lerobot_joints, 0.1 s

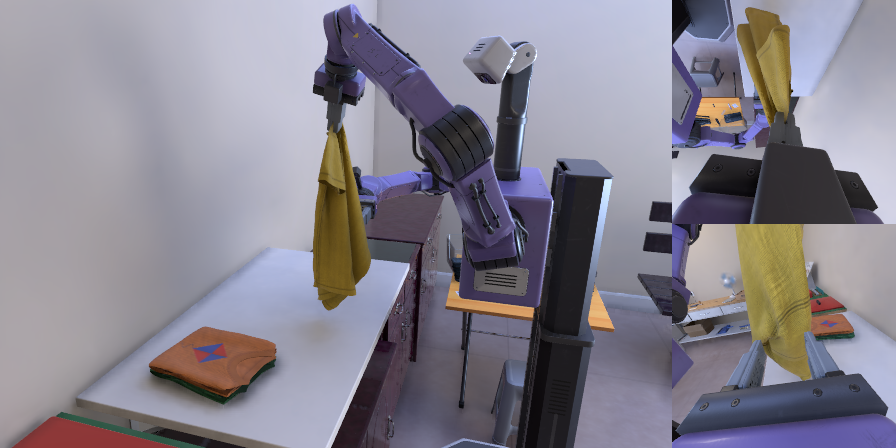R joints 78 56 99 122 143 31 -76, 419 27 233, 0 99 -14, 100 0 0, 56. L joints 165 44 59 88 4 -109 167, 417 160 490, 23 -42 -88, 97 0 25, 3. Torso joints 670. Base. Camera 99 1202 610, 28 -91 -30, -96 -29 0
{"right_j1.pos": 77.6, "right_j2.pos": 56.3, "right_j3.pos": 99.0, "right_j4.pos": 122.3, "right_j5.pos": 142.6, "right_j6.pos": 30.7, "right_j7.pos": -75.9, "right_grip.pos": 60, "left_j1.pos": 164.7, "left_j2.pos": 43.7, "left_j3.pos": 59.2, "left_j4.pos": 88.3, "left_j5.pos": 4.5, "left_j6.pos": -109.4, "left_j7.pos": 166.7, "left_grip.pos": 3, "t1.pos": 669.8, "forward.pos": 0.0, "left.pos": 0.0, "turn_left.pos": 0.0}

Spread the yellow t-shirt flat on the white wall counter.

{"right_j1.pos": 77.6, "right_j2.pos": 56.3, "right_j3.pos": 99.0, "right_j4.pos": 122.3, "right_j5.pos": 142.7, "right_j6.pos": 30.7, "right_j7.pos": -76.0, "right_grip.pos": 60, "left_j1.pos": 164.7, "left_j2.pos": 43.7, "left_j3.pos": 59.2, "left_j4.pos": 88.3, "left_j5.pos": 4.5, "left_j6.pos": -109.4, "left_j7.pos": 166.7, "left_grip.pos": 3, "t1.pos": 669.8, "forward.pos": -0.2, "left.pos": 0.0, "turn_left.pos": 0.0}
